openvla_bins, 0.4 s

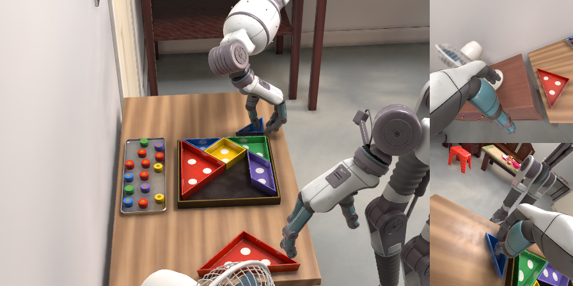R 141 -56 1880, -5 79 61, 100 6 1, 15, tips 22 40 153, 30 76 155, 5 75 154. L 202 170 1231, 1 79 61, 91 -26 31, 119, tips 21 13 152, 30 -130 154, 6 -130 154. Base. Camera 1132, -1 -79 -61

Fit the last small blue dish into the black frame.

128 130 130 128 128 127 30 128 129 128 128 127 128 128 127 128 128 128 128 128 128 128 255 128 128 128 128 128 128 128 128 128 128 128 128
